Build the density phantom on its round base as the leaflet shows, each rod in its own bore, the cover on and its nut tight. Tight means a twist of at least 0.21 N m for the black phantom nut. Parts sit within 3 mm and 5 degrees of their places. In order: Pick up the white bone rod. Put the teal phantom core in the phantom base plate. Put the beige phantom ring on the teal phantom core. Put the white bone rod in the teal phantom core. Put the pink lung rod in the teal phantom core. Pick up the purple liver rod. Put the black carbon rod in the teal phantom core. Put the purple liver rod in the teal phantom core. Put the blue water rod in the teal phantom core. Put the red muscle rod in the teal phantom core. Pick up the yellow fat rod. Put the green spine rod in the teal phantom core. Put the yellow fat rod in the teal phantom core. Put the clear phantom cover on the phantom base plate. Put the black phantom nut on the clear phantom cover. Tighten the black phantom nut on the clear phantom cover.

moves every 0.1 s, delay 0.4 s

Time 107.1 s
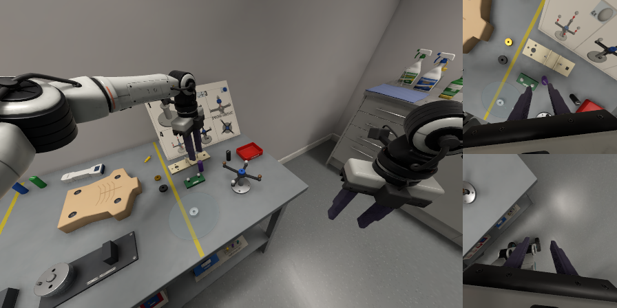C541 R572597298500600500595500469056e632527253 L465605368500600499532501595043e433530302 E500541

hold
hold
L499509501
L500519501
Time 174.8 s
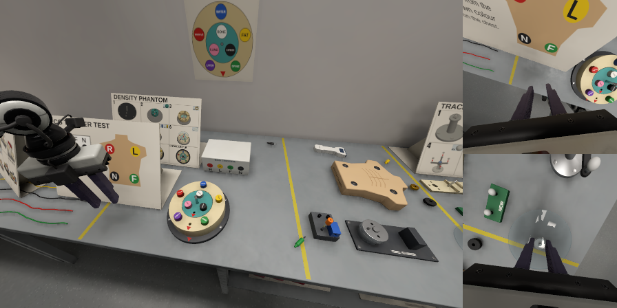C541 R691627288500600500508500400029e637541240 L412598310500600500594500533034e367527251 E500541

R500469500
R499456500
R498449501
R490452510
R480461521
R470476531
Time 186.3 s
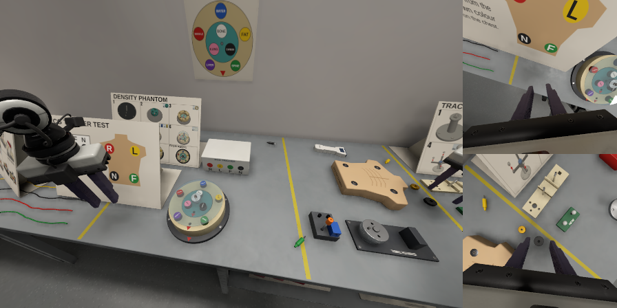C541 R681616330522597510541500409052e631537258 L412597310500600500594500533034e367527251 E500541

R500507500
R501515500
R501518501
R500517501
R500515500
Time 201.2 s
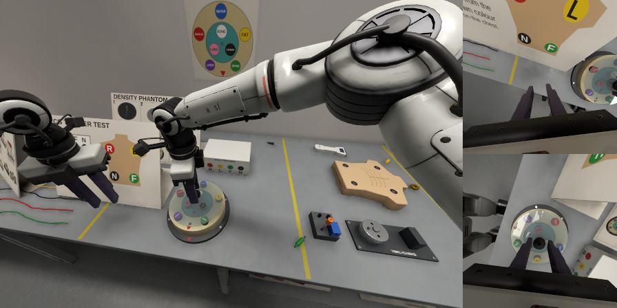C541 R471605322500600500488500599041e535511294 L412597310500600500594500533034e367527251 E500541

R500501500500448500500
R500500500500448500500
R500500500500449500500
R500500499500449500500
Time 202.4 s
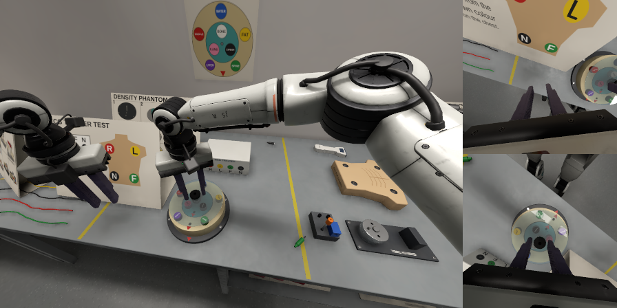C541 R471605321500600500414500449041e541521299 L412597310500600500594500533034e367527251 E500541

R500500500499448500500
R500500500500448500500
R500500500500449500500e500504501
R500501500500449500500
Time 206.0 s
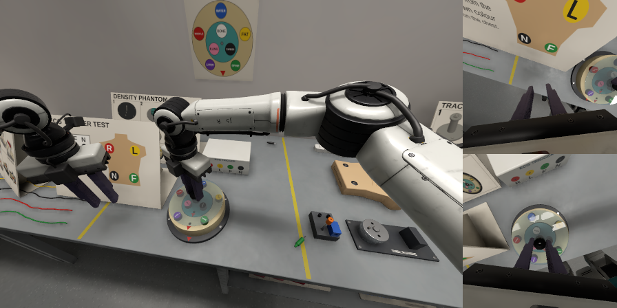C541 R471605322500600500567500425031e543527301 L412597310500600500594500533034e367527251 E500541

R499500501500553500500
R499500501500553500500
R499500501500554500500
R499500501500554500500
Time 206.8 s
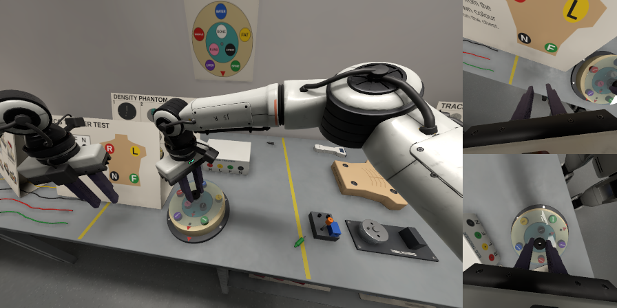C541 R471605321500600500423500436031e541522299 L412597310500600500594500533034e367527251 E500541

R500500501501553500500
R500500501500554500500e495488495
R500499501500554500500
R500499501500553500500
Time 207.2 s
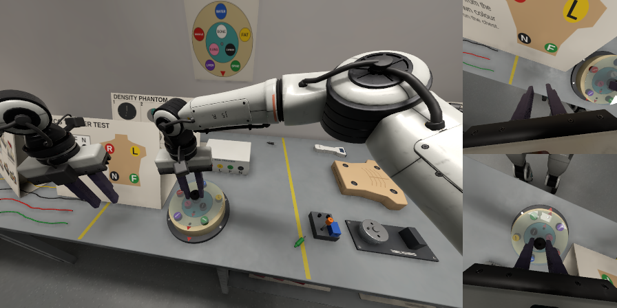C541 R471605321500600500400500510031e540519298 L412597310500600500594500533034e367527251 E500541

R500499501500553499500 L500500500
R500499501500553499500
R500499501500549500500
R500499501500531500500
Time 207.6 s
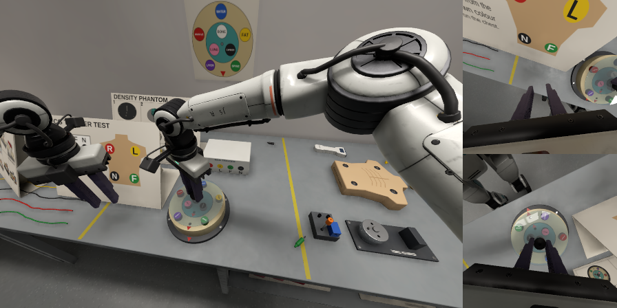C541 R471605321500600499438500579031e538514296 L412597310500600500594500533034e367527251 E500541

hold
hold
R500499501500500500500
R500499501500500500511
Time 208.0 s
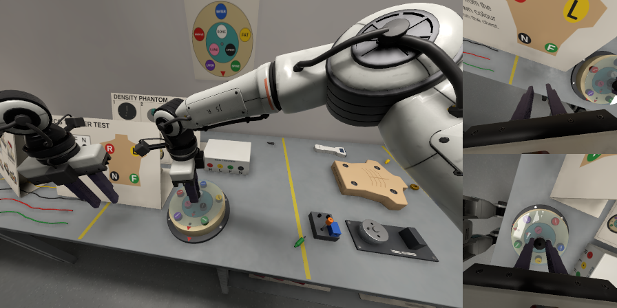C541 R471606321500600499499501600031e536511294 L412597310500600500594500533034e367527251 E500541

hold
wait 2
R500500499500496500500
R500501499500478500500
R500501499500458500500
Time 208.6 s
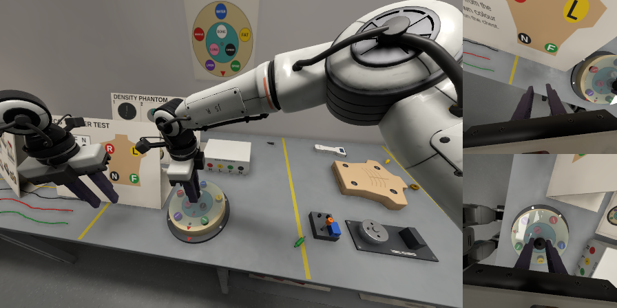C541 R471605322500600500501500600042e536511294 L412597310500600500594500533034e367527251 E500541

R500501500500449500500
R500500500500447500500
R500500500500447500500
R500500500500447500500
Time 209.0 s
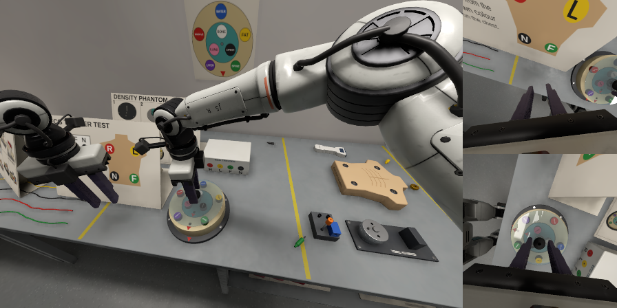C541 R471605322500600500478500598042e537513295 L412597310500600500594500533034e367527251 E500541

R500501500500447500500
R500500500500447500500
R500500500500447500500
R500500500500447501500
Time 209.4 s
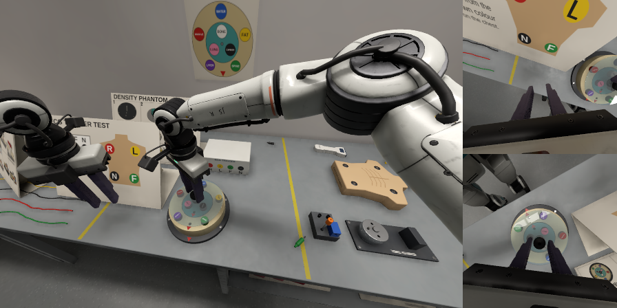C541 R471605322500600499415500553042e539517297 L412597310500600500594500533034e367527251 E500541

R500501500500447501500
R500500500500447500500
R500500499500447500500
R500500500500447500500
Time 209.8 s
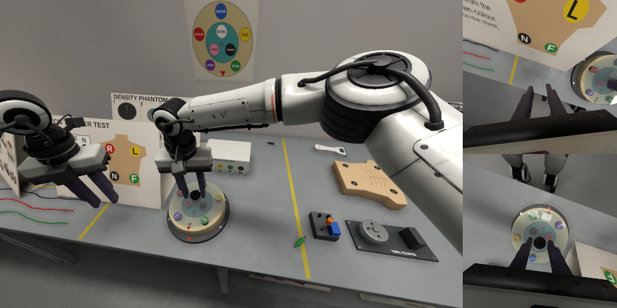C541 R471605322500600500403500476042e540521299 L412597310500600500594500533034e367527251 E500541

R500501500500447500500
R500500500500447500500e500504501
R500500500500447500500
R500500500500447501500
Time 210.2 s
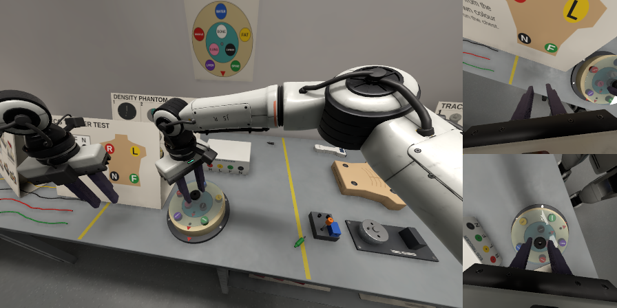C541 R471605321500600500450500413042e541524300 L412597310500600500594500533034e367527251 E500541

R500500500500448500500
R500500500500448500500
R500500500500447500500
R500501500500447500500
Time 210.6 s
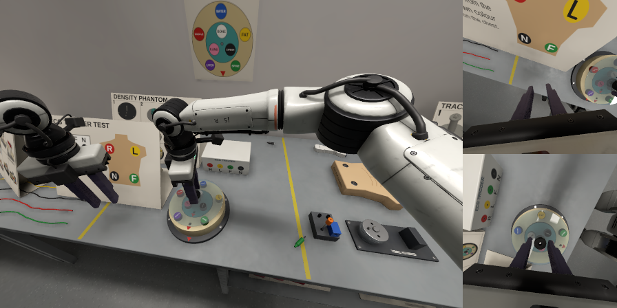C541 R471605321500600500527500404042e542527301 L412597310500600500594500533034e367527251 E500541

R500500500500447500500
R500500500500447500500
R500500500500447500500
R500500500500447500500
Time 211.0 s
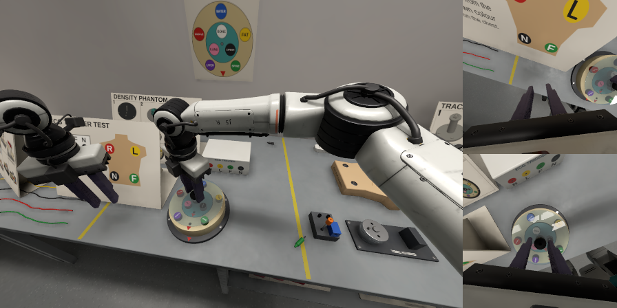C541 R471606322500600500588500452042e543529301 L412597310500600500594500533034e367527251 E500541

R500500500500447500500
R500501500500450500500
R500501500500469500500
R500500500
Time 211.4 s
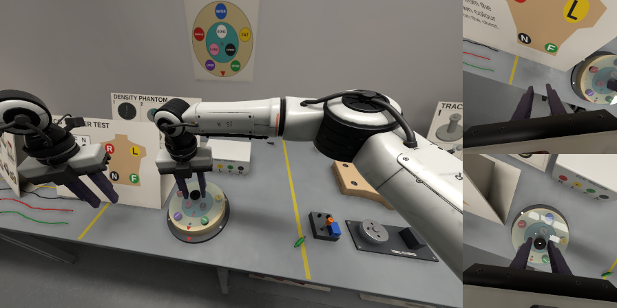C541 R471605322500600500596500529042e543531301 L412597310500600500594500533034e367527251 E500541

hold
R500500500501500500486
R500500500
hold
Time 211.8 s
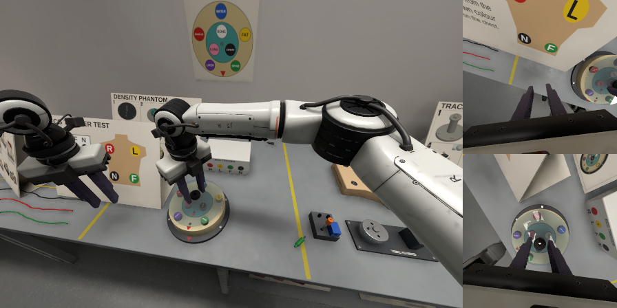C541 R471606321500600499564501577042e543533301 L412597310500600500594500533034e367527251 E500541

hold
R500500500499504500500
R500500500499522500496e499494499
R500500500500542500500
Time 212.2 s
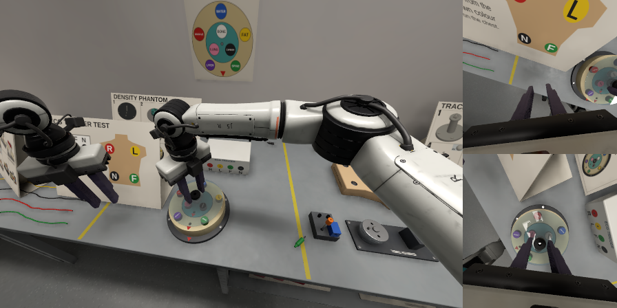C541 R471606322500600500564500577031e543532302 L412597310500600500594500533034e367527251 E500541

R500500500500551500500
R500500500500553500500
R500500500500553500500
R500500500500553500500
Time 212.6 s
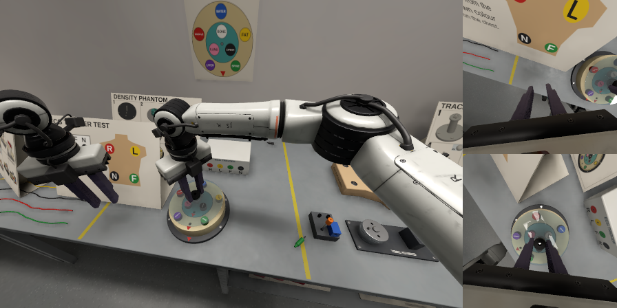C541 R471606322500600500580500560031e543530301 L412597310500600500594500533034e367527251 E500541

R500500500500553500500
R499499500500553500500
R499499500500553500500
R499499500500553500500
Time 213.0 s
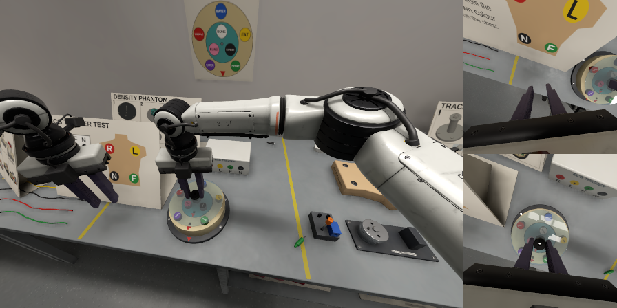C541 R471606322500600500599500485031e543529301 L412597310500600500594500533034e367527251 E500541

R499499500500553500500
R499499500500554500500
R499499500500554500500
R499499501500553500500e498490497
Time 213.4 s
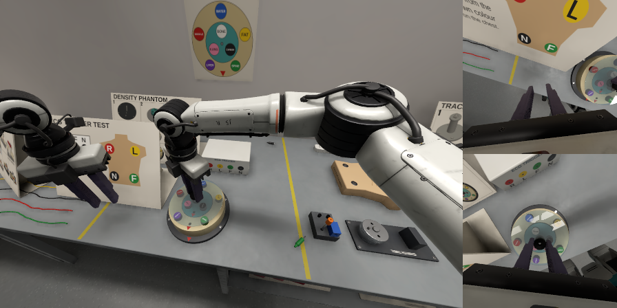C541 R471606321500600500558500419031e542527301 L412597310500600500594500533034e367527251 E500541

R499499501500553501500
R499499501500553501500
R499499501500553500500
R499499501500553500500
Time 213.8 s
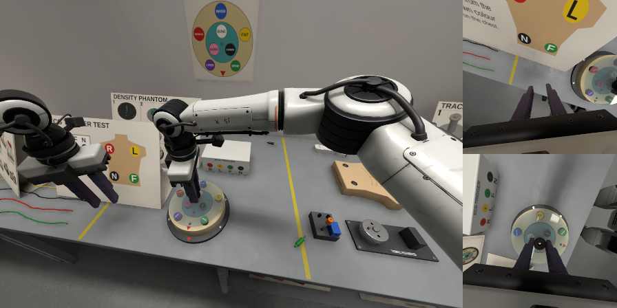C541 R471606321501600500482500402031e541524300 L412597310500600500594500533034e367527251 E500541

R499499501501553500500
R499499501501554500500
R499499501501554500500
R500499501500553500500
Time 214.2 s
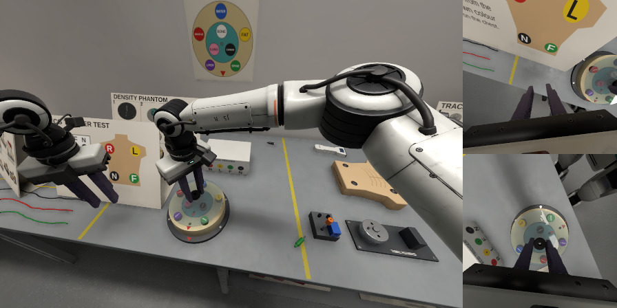C541 R471606321500600499417500444031e541522299 L412597310500600500594500533034e367527251 E500541

R500499501500553500500
R500499501500553499500
R500499501500553499500
R500499501500553500500e493486493
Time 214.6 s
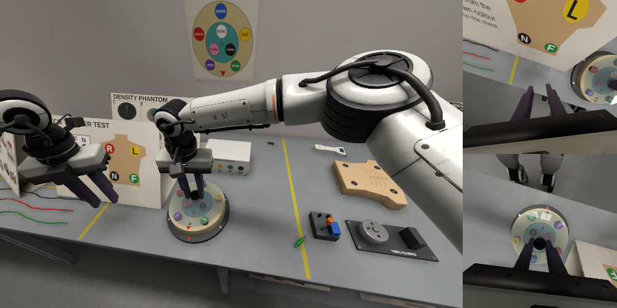C541 R471606321500600500402500521031e540518298 L412597310500600500594500533034e367527251 E500541

R500499501501553500500
R500499501500550499500
R500499501500531499500
R500499501500511500500
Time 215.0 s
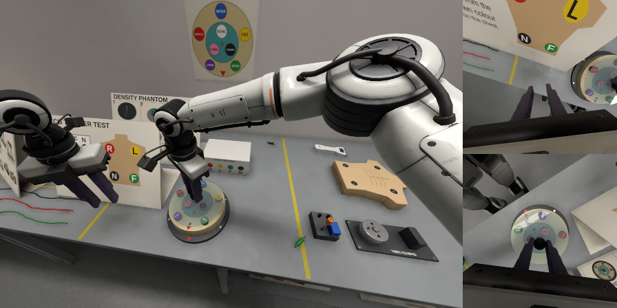C541 R471606321500600499447500585031e537514296 L412597310500600500594500533034e367527251 E500541

hold
hold
R500499501501500500510
hold
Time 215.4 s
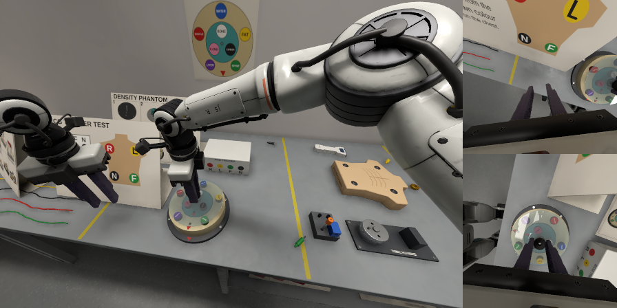C541 R471606321500600499501501600031e535511294 L412597310500600500594500533034e367527251 E500541

hold
hold
hold
hold
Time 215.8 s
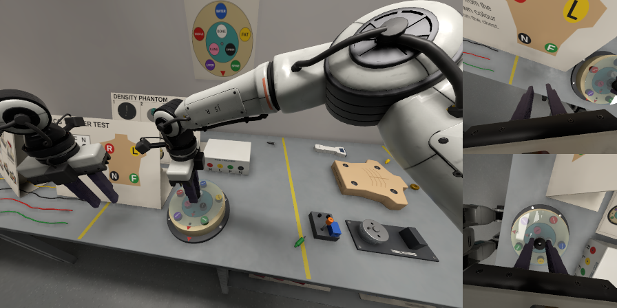C541 R471606321500600500502500600031e535511294 L412597310500600500594500533034e367527251 E500541

R500500499500488500500
R500500499500466500500
R501501499499452500500
R500501500500448500500
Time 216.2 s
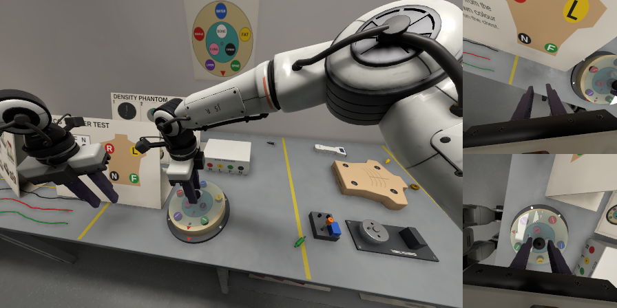C541 R471605322500600500502500600041e535511294 L412597310500600500594500533034e367527251 E500541

R500500500500447500500
R500500500500447500500
R500500500500447500500
R500500500500447500500
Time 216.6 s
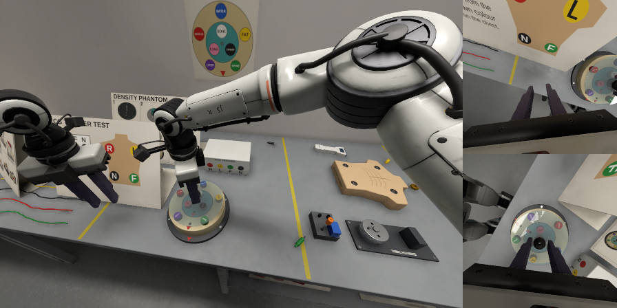C541 R471606322500600499451500587041e538514296 L412597310500600500594500533034e367527251 E500541

R500501500500447500500
R500501500500447500500
R500500500500447501500
R500500500500447501500
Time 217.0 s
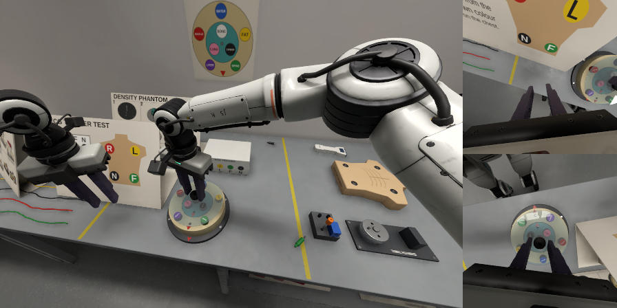C541 R471605321500600500403500526041e539519298 L412597310500600500594500533034e367527251 E500541

R500500500500447500500
R500500500500447500500
R500500500500447500500
R500501500500447500500
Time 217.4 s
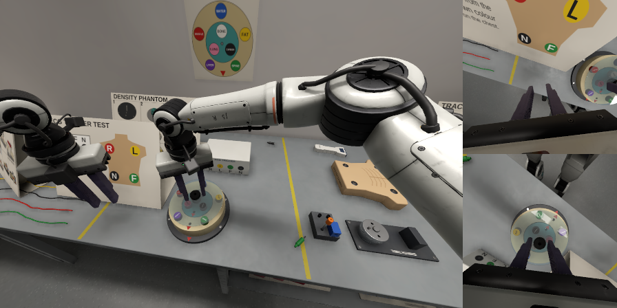C541 R471605322500600500414500449041e541522299 L412597310500600500594500533034e367527251 E500541

R500500500500447500500
R500500500500447500500
R500500500500447500500
R500500500500447500500
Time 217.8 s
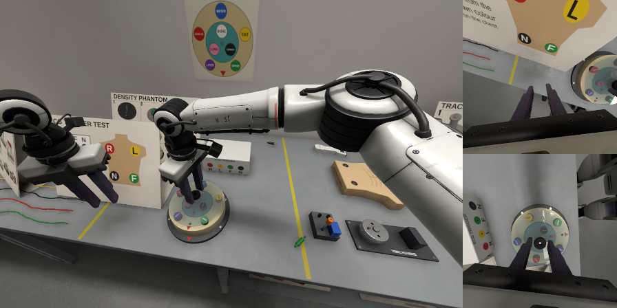C541 R471606321500600500477500403041e542526300 L412597310500600500594500533034e367527251 E500541

R500500500500447500500e501501500
R500501500500447500500
R500500500500447500500
R500500500499447500500
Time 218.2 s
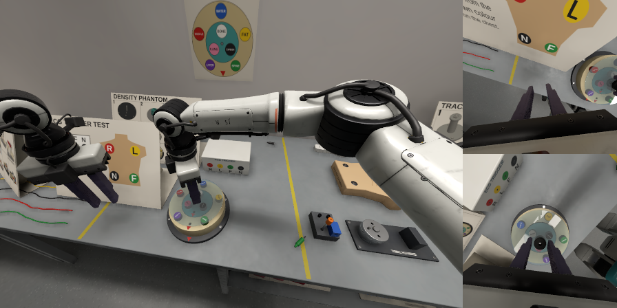C541 R471606322500600500554500416041e542528301 L412597310500600500594500533034e367527251 E500541

R500500500500447500500
R500501500500447500500
R500500500500447500500
R499500500500447500500
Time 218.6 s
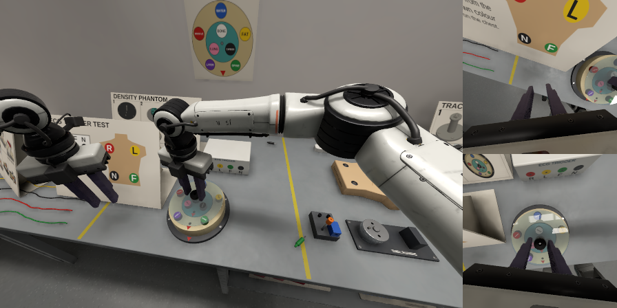C541 R471605322500600500598500480041e543529301 L412597310500600500594500533034e367527251 E500541

R500500500500459500500
R500500500500480500500
R500500500
hold
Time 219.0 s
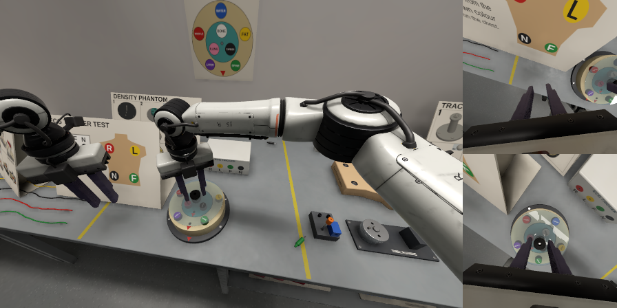C541 R471605322500600500583500556041e543532301 L412597310500600500594500533034e367527251 E500541

R500500500500500500486
R500500500
hold
hold
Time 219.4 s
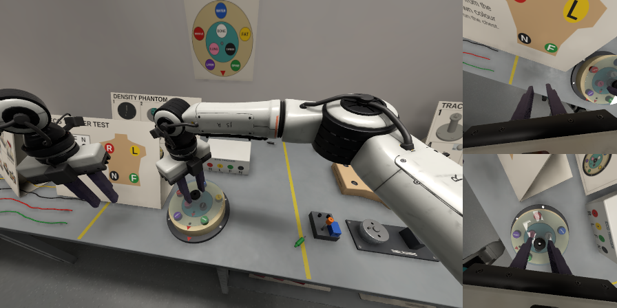C541 R471606322500600500564500577041e543532301 L412597310500600500594500533034e367527251 E500541

hold
hold
R500500500500512500500
R500500500500533500500
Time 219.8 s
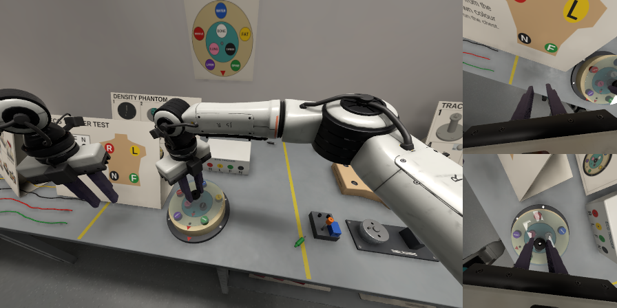C541 R471606322500600500564500577031e543532301 L412597310500600500594500533034e367527251 E500541

R500500500500548500500
R500500500500553500500
R500500500500553500500e499492499
R500500500500553500500
R500500500500553499500
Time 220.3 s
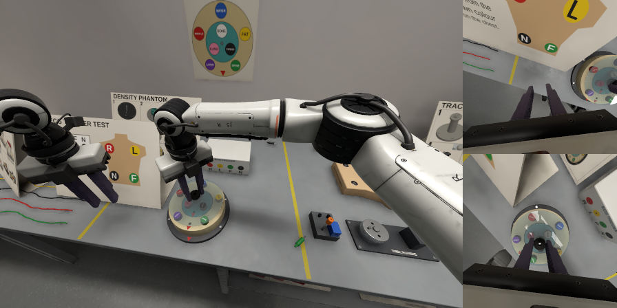C541 R471606322500600500590500544031e543531301 L412597310500600500594500533034e367527251 E500541

R500500500500553500500
R499500500500553500500
R499500500500553500500
R499500500500553500500
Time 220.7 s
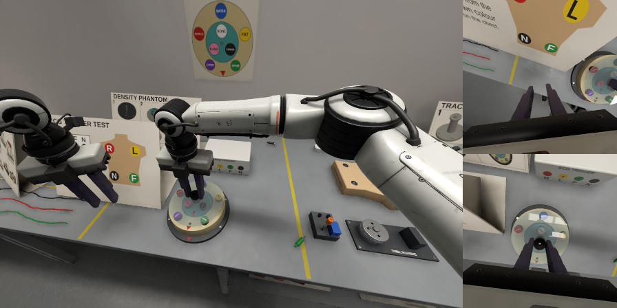C541 R471606322500600500594500466031e543529301 L412597310500600500594500533034e367527251 E500541

R499500500500553500500
R499500500500554500500
R499500500500554500500
R499500501500553500500
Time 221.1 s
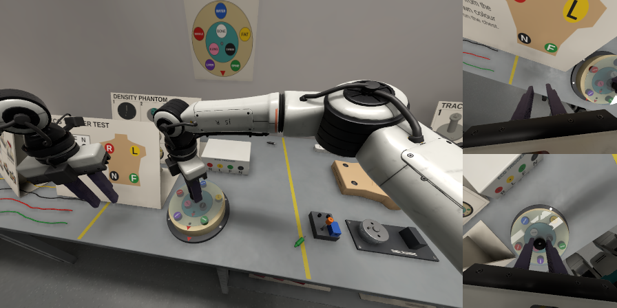C541 R471606322500600500541500409031e542527301 L412597310500600500594500533034e367527251 E500541

R499500501500553500500e497492498
R499499501501553500500
R499499501501553500500
R499499501501553500500
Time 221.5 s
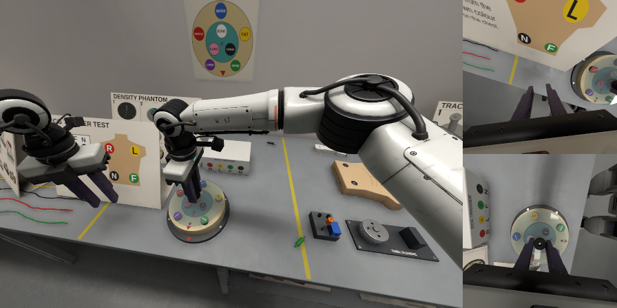C541 R471606321501600499463500407031e541525300 L412597310500600500594500533034e367527251 E500541

R499499501501553500500
R499499501501553500500
R499499502501553500500
R500499502500553500500
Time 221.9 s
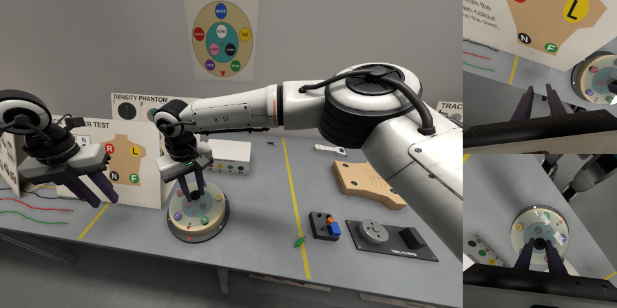C541 R471606321500600499408500462031e541522299 L412597310500600500594500533034e367527251 E500541

R500499501500554500500e495488495
R500499501501554499500
R500499501501553499500
R500499501500553500500
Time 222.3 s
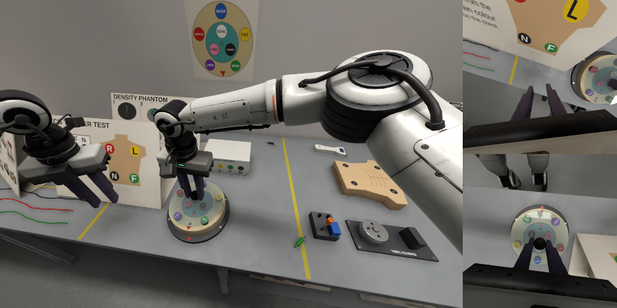C541 R471606321500600499408500539031e540519298 L412597310500600500594500533034e367527251 E500541

R500499501500553500500
R500499501500541500500
R500499501500520499500
hold
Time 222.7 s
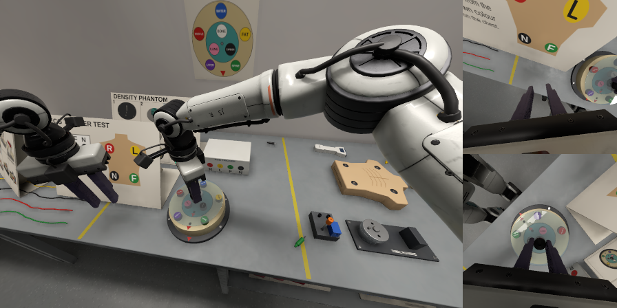C541 R471606321500600500465500594031e537514296 L412597310500600500594500533034e367527251 E500541

hold
R500499501500500501510
hold
hold
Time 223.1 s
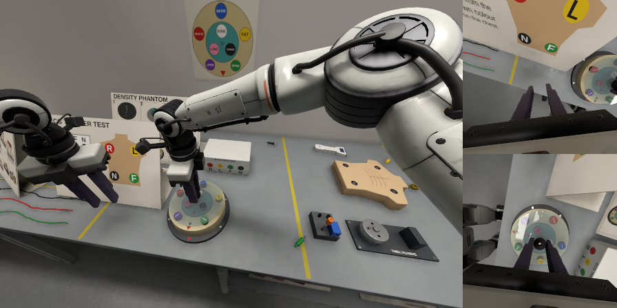C541 R471606321501600500501500600031e536512295 L412597310500600500594500533034e367527251 E500541

hold
R500500499500496500500
R500500499500478500500
R500501499500458500500
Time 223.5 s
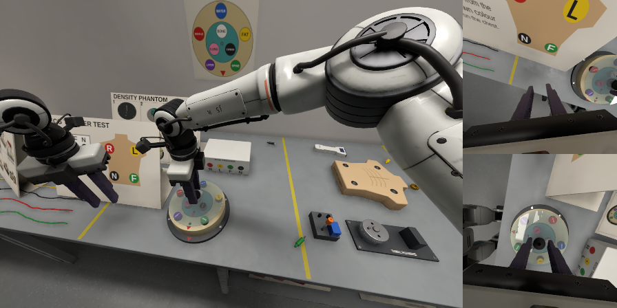C541 R471606322500600500502500600041e536512295 L412597310500600500594500533034e367527251 E500541

R500501500500448500500
R501500500500447500500
R501500500500447500500
R500501500500447500500
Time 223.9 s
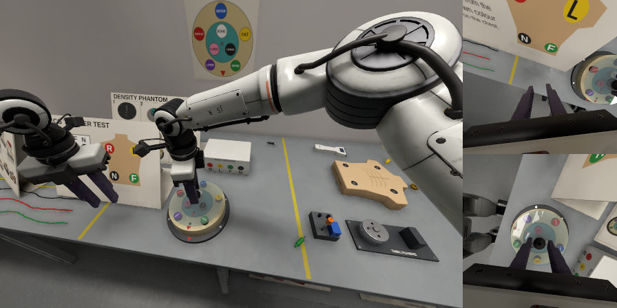C541 R471606322500600500470500595041e537514296 L412597310500600500594500533034e367527251 E500541

R499500500500447500500
R500500500500447500500
R501500500501447500500
R500500500500446501500
